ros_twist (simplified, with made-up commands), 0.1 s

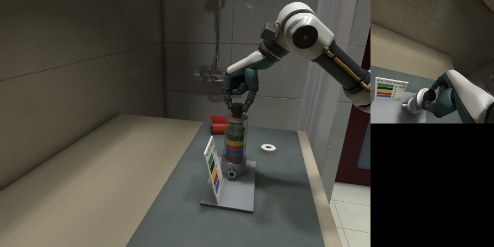R 576 -294 205, 7 9 -99, 78 -62 -1, 13, tips 16 27 124, 15 66 126, 7 43 69, -10 40 61, -21 40 55. Base. Camera 718 346 410, -2 -93 -37, -100 2 -1

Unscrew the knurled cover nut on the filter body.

twist: {linear: {x: 0.004, y: -0.001, z: 0.004}, angular: {x: -0.01, y: 0.00, z: 2.03}}
gripper: {position: 0.000}
thumb: {thumb_x: 0.000, thumb_y: 0.000, thumb_z: 0.000}
index: {index_x: 0.000, index_y: 0.000, index_z: 0.000}
middle: {middle_x: 0.001, middle_y: 0.000, middle_z: -0.010}
ring: {ring_x: 0.001, ring_y: 0.004, ring_z: -0.015}
little: {little_x: -0.001, little_y: 0.005, little_z: -0.010}
cmd_vel: {linear: {x: 0.000, y: 0.000}, angular: {z: 0.00}}
